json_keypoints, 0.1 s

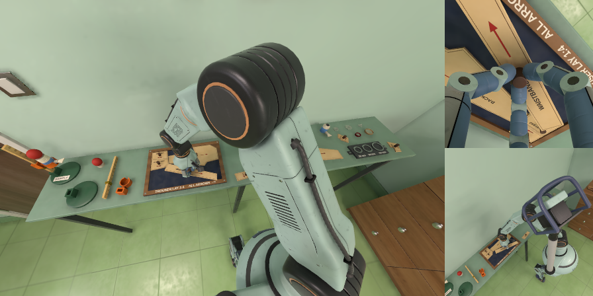R 375 293 92, 0 0 -100, -21 98 0, 10, tips 0 -12 147, 12 7 147, -12 7 147. Base. Camera 43 198 713, 57 -10 -82, -17 -98 0
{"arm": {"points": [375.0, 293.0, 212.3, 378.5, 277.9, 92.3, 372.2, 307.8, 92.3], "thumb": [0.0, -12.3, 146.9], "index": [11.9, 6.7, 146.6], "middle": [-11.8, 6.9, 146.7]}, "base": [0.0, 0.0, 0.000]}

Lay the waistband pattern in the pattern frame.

{"arm": {"points": [363.1, 346.8, 201.3, 367.7, 337.7, 81.3, 359.1, 355.8, 81.3], "thumb": [0.0, -6.7, 144.0], "index": [4.5, 3.1, 142.9], "middle": [-4.5, 3.3, 142.9]}, "base": [0.0, -0.1, 0.000]}
